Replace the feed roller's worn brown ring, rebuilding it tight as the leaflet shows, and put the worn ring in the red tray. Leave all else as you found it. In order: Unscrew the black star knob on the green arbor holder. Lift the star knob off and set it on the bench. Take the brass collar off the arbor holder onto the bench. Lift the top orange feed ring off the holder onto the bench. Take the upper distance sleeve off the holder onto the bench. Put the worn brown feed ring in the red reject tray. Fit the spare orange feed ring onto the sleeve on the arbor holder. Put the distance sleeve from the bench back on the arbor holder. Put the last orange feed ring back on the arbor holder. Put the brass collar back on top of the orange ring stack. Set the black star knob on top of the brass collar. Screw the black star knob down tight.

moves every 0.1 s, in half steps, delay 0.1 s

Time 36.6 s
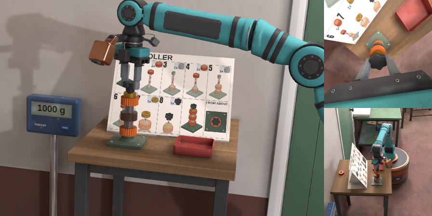C514 R479590652500600500583500444042

R503496501500350500500
R502496502500348500500
R504496502500348500500
R504496501500348500500
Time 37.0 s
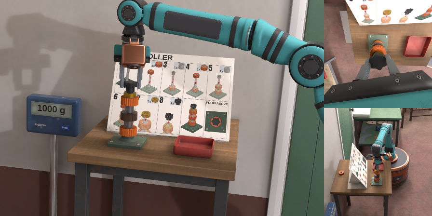C514 R479590652500600500598500520042

R504496502500376500500
R503496502500420500500
hold
hold
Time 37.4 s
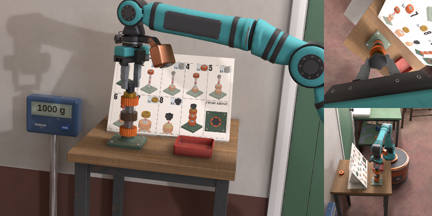C514 R479590652500600500560500580042

hold
hold
R503498500500500500518
hold
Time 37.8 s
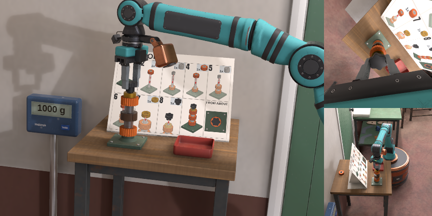C514 R479590652500600500557500582043

hold
hold
R503496500
R503496500500528500500
R503496500500572500500
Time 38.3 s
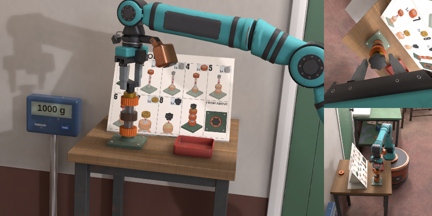C514 R479590652500600500557500582060

R503498500500612500500
R503498500500638500500
R503498500500648500500
R502496501499650502500
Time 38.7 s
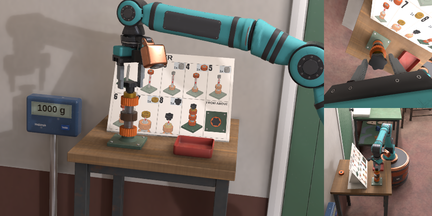C514 R479590652501600500588500548060

R502496501499652502500
R504496502500652502500
R504498502500652502500
R504498501500650500500
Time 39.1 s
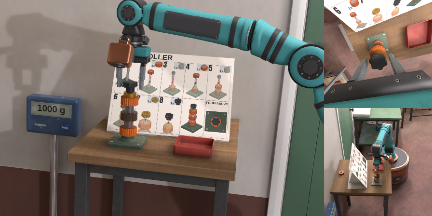C514 R478590652500600500595500470060

R503498501500650500500
R503496500500652500500
R503498500502652501500
R503496499502652501500
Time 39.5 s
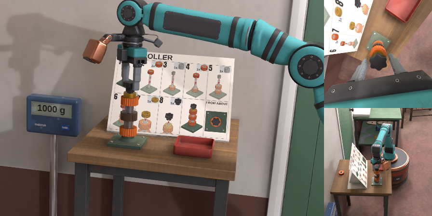C514 R479590652501600500536499407060

R502496499502652501500
R502496500500652500500
R502498502500652500500
R503498501500650500500
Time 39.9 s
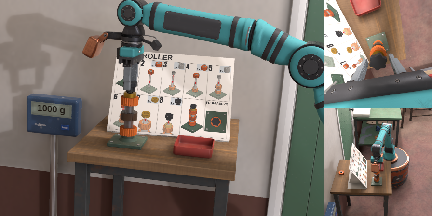C514 R479590652500600500466500406060

R503498501500650500500
R503496500501650499500
R503496500501652498500
R503496499501652498500
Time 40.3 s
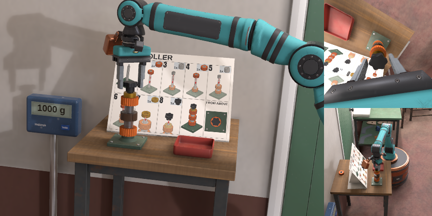C514 R479590652500600499409500459060

R502498500500652500500
R504498500500652500500
R504498501500652500500
R504496500500650500500
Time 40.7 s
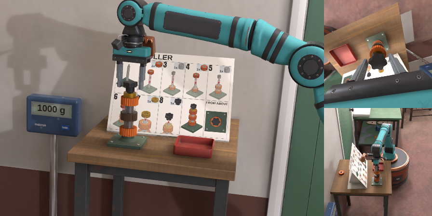C514 R479590652500600500407500537060

R503496501500624500500
R503496500500580500500
hold
hold
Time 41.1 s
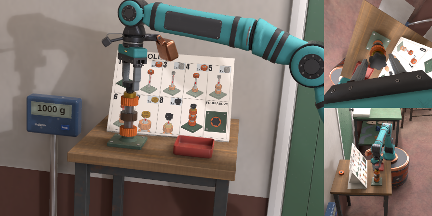C514 R479590652500600500453500588060

hold
hold
R502498501500500500460
R502498501500500500460
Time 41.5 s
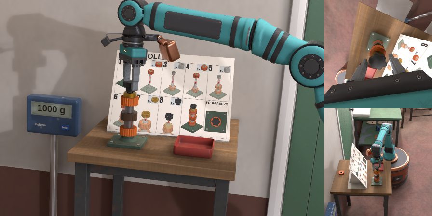C514 R479590652500600500458500591060

R502498501500500500460
R502498501500500500460
R502498501500500500490
R502498501500500500490
R502498501500500500490
R502496501500472500500
R502496501500428500500
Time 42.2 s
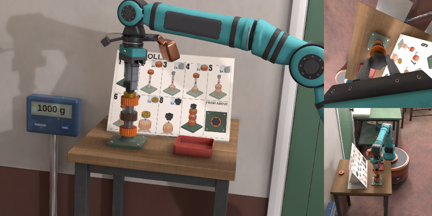C514 R479590652500600500458500591042

R502496501500386500500
R502496501500362500500
R503496500500352500500
R503496500500350500500
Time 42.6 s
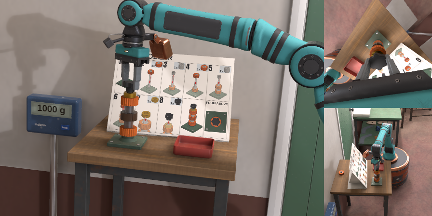C514 R479590652500600500422500563042

R503496501500348500500
R502496499500348500500
R504496500500348500500
R504496500500348500500
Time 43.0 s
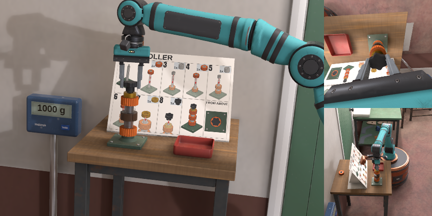C514 R479590652500600500401500488042

R504496501500348500500
R504496500500348500500
R503496500500348500500
R503496500500348500500
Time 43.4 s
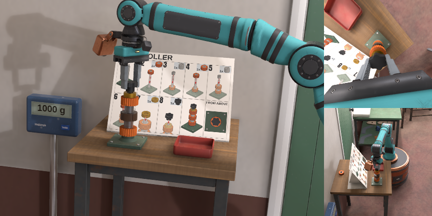C514 R478590652500600500440500420042

R504496500500350500500
R504496501500350500500
R504496502500348500500
R504496501500348500500
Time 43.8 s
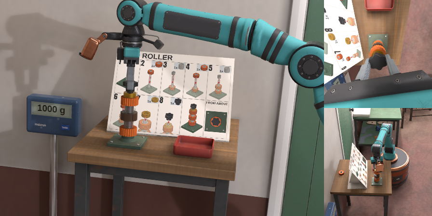C514 R478590652500600500516500401042

R504496501500348500500
R503496502500348500500
R504496501500348500500
R504496502500348500500
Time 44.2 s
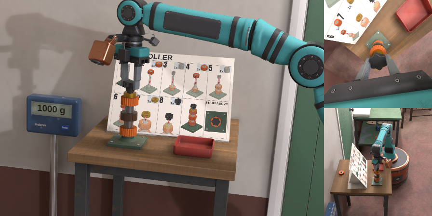C514 R478590651500600500582500443042

R503496501500348500500
R502496502500348500500
R502496502500348500500
R502496502500350500500
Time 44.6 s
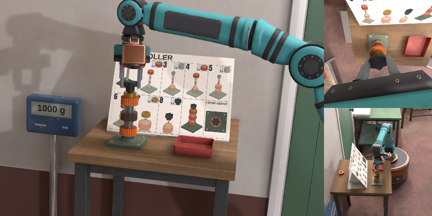C514 R479590651500600500598500520042

R502496501500378500500
R502496501500420500500
hold
hold
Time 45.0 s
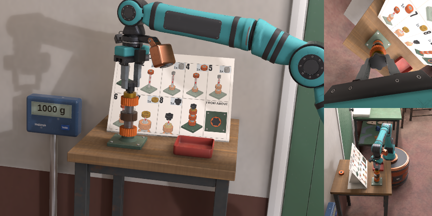C514 R479589651500600500563500578042

hold
hold
R503496500
hold
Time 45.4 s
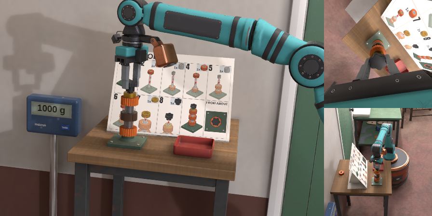C514 R479589651500600500557500582042

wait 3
R503496500500500500518
hold
R503498500
hold
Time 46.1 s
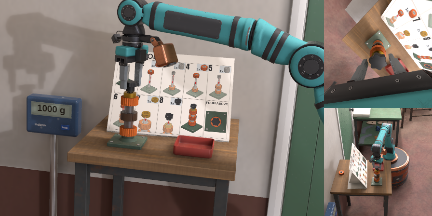C514 R479589652500600500557500582060

R503498501500520500500
R503496501498564501500
R501496502498606501500
R501496502498634501500
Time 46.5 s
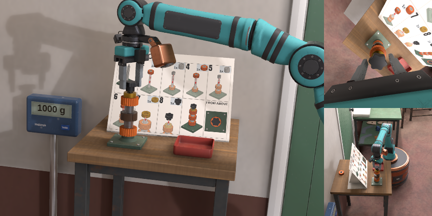C514 R479589652500600500575500566060

R501498501500646500500
R502498501500650500500
R504498501500652500500
R504496501500652502500
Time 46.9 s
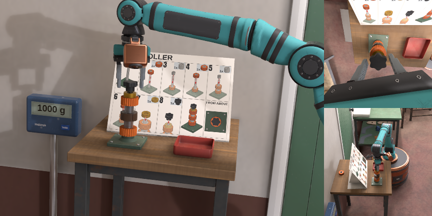C514 R478589652500600500600500494060

R504496500500652502500
R504496499501650502500
R503498501500650500500
R503498500500650500500
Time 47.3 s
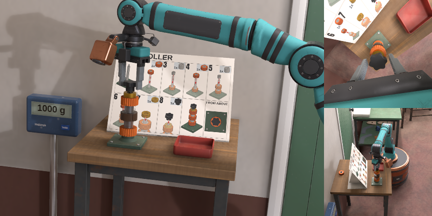C514 R479589652500600500565500424060

R502498501500652500500
R502496501502652501500
R502496501502652501500
R504496500502652502500
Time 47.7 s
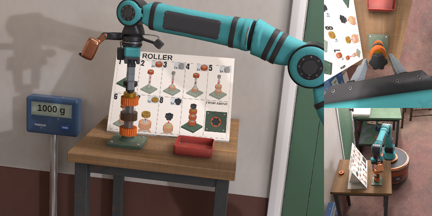C514 R478589652501600500490500400060

R504498500500652502500
R504498499501652502500
R503498501500652500500
R503498500500650500500
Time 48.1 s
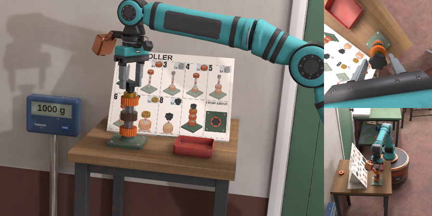C514 R479590652500600500428500431060

R503496500500650500500
R503496499500650500500
R502496501501652498500
R502498500500652498500
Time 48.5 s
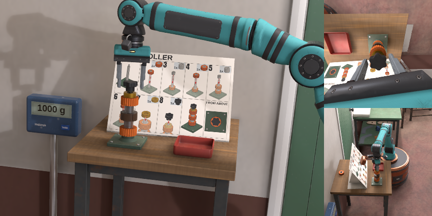C514 R479589652500600500400500504060

R502498502500652498500
R503498501500652500500
R503496501500632500500
R503496500500590500500
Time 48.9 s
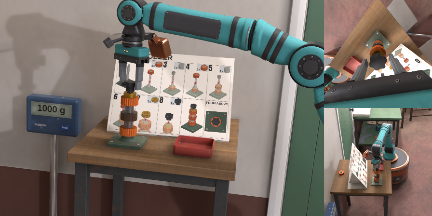C514 R478590652500600500434500575060

hold
hold
hold
hold
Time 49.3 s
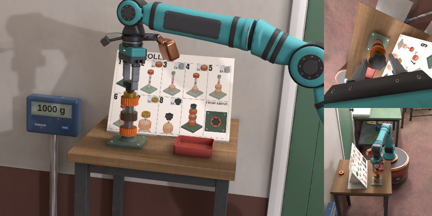C514 R478589652500600500458500591060

hold
R502498501500500500460
R502498501500500500460
R502498501500500500460
R504498502499500502490
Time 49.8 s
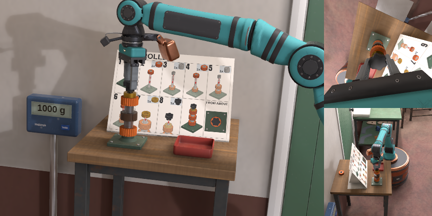C514 R478589652500600500458500591042

R504496502499500502490
R504498502500500500490
R504496502500480500500
R502496501500438500500
R502496501500394500500
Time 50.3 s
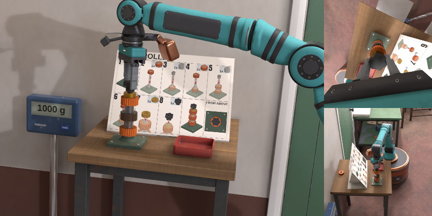C514 R478589652500600500454500589042

R503496499500366500500
R503496500500354500500
R503496500500350500500
R503496501500348500500
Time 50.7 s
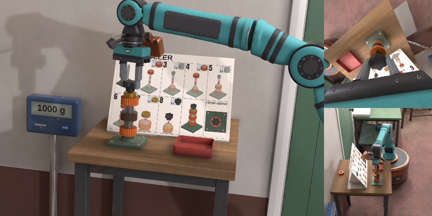C514 R479589652500600500409500541042

R503494501500348500500
R504494502500348500500
R504494502500348500500
R504494501500348500500
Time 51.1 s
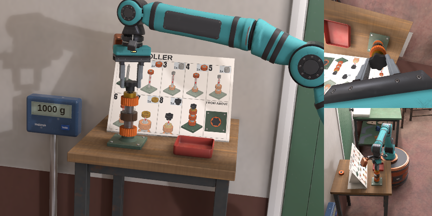C514 R479589652500600500407500462042

R504494502500348500500
R503494503500348500500
R503494500500348500500
R503494501500348500500
